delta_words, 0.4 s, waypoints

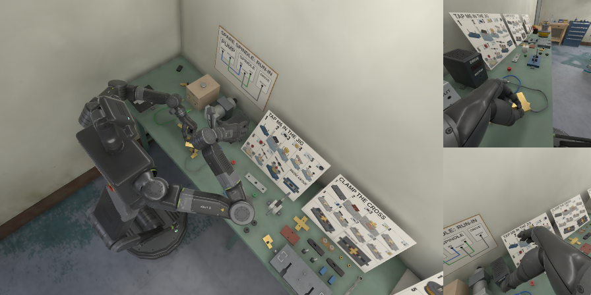R 144 979 659, 9 64 77, 100 -4 -8, 96, tips 15 -12 123, 21 106 124, 4 106 125, -13 107 122, -28 104 102. L -51 1328 765, -11 79 -60, -98 1 19, 0, tips 15 -38 124, 16 -59 126, 6 -45 62, -10 -43 56, -22 -42 51. Base. Camera 2282, 9 87 48, 99 -10 0

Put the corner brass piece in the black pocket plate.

R away 1 tipaway 0 L left 50 up 4 away 56 tipnear 1 ccw 26 open 1t502484494i503516494m500501501r500500500l500500500 B500500500
